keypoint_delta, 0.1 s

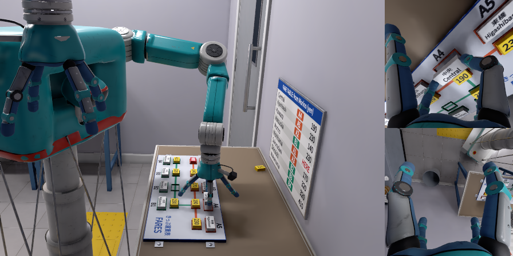R -186 154 449, 0 100 -1, 60 1 80, 126, tips 0 -73 123, 72 0 123, 0 72 123, -72 0 123. L 70 568 904, 1 100 -1, 2 -1 -100, 55, tips 0 33 123, 89 0 114, 0 -35 123, -90 0 113. Base. Camera 1435, 1 35 94, 100 -3 0

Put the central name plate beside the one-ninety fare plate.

R500500500i500500500 L500502501500500515500500485t500498499i503500496m500504499r500500500 B500500500
